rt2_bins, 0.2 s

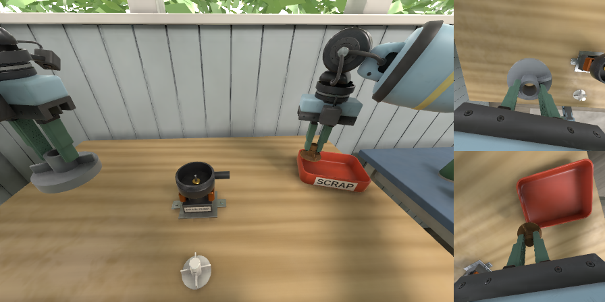R 564 -289 119, 0 1 -100, -41 -91 -1, 16. L 520 236 185, 1 1 -100, -27 -96 -1, 35. Base. Camera 242 -14 349, 82 -13 -56, -16 -99 0

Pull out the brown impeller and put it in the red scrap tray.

0 133 94 121 128 128 128 254 128 128 128 128 128 128 255 128 128 128
